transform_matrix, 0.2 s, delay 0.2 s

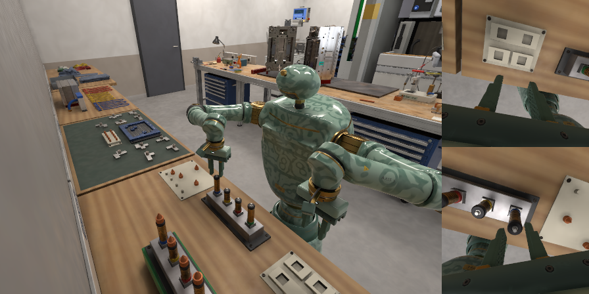R 447 -93 156, 1 0 -100, 51 -86 0, 31. L 424 339 209, 0 -1 -100, 1 -100 1, 40. Base. Camera 865 565 700, -49 -73 -48, -82 57 -2
right matrix: 0.859 0.512 0.006 0.447 0.512 -0.859 0.001 -0.093 0.005 0.002 -1.000 0.156; gripper: 0.031
left matrix: 1.000 0.007 -0.002 0.424 0.007 -1.000 -0.010 0.339 -0.002 0.010 -1.000 0.209; gripper: 0.040
base: 0.000 0.000 0.000

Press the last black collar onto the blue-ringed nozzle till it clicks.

right matrix: 0.859 0.511 0.006 0.446 0.511 -0.859 0.002 -0.093 0.006 0.002 -1.000 0.156; gripper: 0.014
